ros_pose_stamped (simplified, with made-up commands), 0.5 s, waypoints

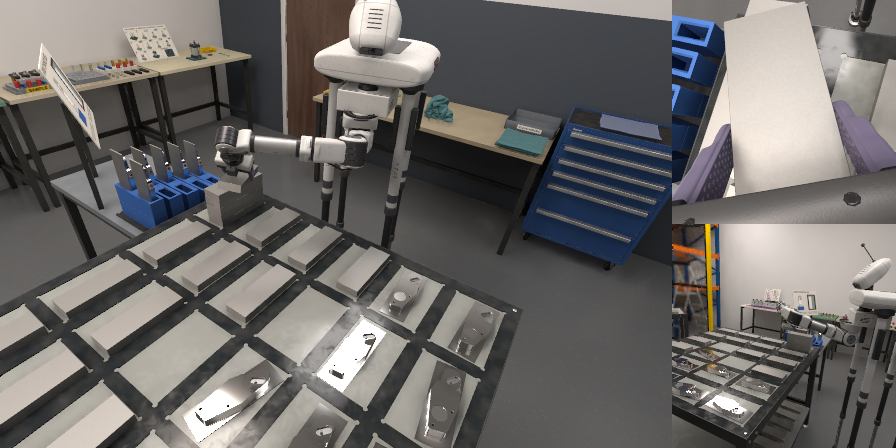R 609 -315 201, -55 -23 -80, -23 96 -12, 75. Base. Camera 1590 329 820, -78 -23 -58, -32 94 6
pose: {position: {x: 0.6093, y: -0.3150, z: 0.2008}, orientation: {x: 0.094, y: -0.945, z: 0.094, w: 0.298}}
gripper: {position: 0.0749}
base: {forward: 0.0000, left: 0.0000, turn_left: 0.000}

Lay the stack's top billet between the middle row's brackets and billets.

pose: {position: {x: 0.6739, y: -0.2413, z: 0.2001}, orientation: {x: 0.341, y: -0.902, z: 0.201, w: 0.175}}
gripper: {position: 0.0648}
